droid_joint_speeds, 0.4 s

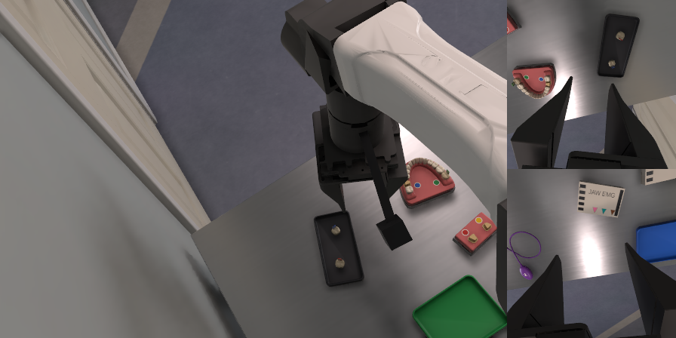R joints 1 25 73 82 90 1, 399 -296 127, 0 0 -100, 1 100 0, 75. L joints 1 26 78 76 92 -27, 409 319 100, 1 4 -100, 47 88 4, 43. Camera 190 446 669, 51 -6 -86, -49 -84 -23

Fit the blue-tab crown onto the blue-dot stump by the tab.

[0.00, 0.00, 0.00, 0.00, 0.00, 0.00, 0.00, -0.02, -0.02, 0.12, -0.12, -0.01, -0.64, 0.55]
